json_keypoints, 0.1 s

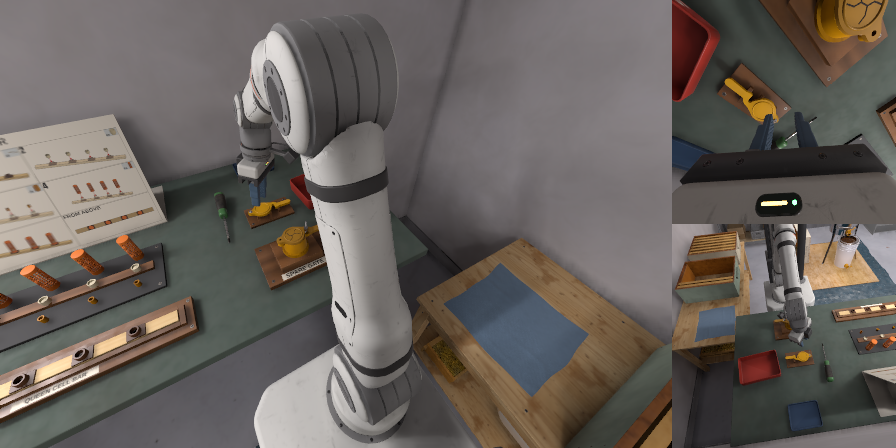R 546 27 106, 0 17 -98, -76 64 11, 30. Camera -7 107 562, 59 -33 -73, -49 -87 0
{"arm": {"points": [545.9, 6.5, 224.3, 565.1, 11.4, 103.3, 526.9, 43.1, 108.9]}}

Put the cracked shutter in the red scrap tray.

{"arm": {"points": [517.0, -27.6, 243.2, 525.8, -14.7, 121.6, 506.5, 29.3, 135.2]}}
